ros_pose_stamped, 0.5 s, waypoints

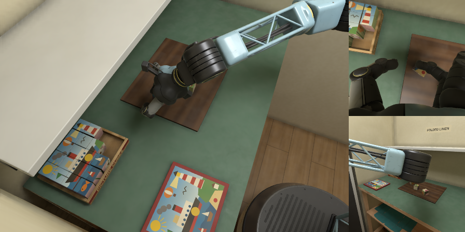R 813 107 93, 57 14 -81, 29 -96 4, 41, tips 0 -33 157, 30 123 159, 0 31 161, -30 124 158. Camera 482 459 738, 29 -45 -84, -83 -56 1
pose: {position: {x: 0.8125, y: 0.1072, z: 0.0925}, orientation: {x: -0.941, y: -0.144, z: -0.305, w: 0.028}}
gripper: {position: 0.0407}
thumb: {thumb_x: 0.0000, thumb_y: -0.0328, thumb_z: 0.1573}
index: {index_x: 0.0303, index_y: 0.1229, index_z: 0.1587}
middle: {middle_x: 0.0000, middle_y: 0.0312, middle_z: 0.1606}
ring: {ring_x: -0.0303, ring_y: 0.1241, ring_z: 0.1575}

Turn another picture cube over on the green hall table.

pose: {position: {x: 0.7754, y: -0.0547, z: 0.0978}, orientation: {x: -0.910, y: -0.392, z: -0.133, w: 0.032}}
gripper: {position: 0.0406}
thumb: {thumb_x: 0.0000, thumb_y: -0.0331, thumb_z: 0.1574}
index: {index_x: 0.0303, index_y: 0.1254, index_z: 0.1562}
middle: {middle_x: 0.0000, middle_y: 0.0319, middle_z: 0.1605}
ring: {ring_x: -0.0303, ring_y: 0.1252, ring_z: 0.1569}
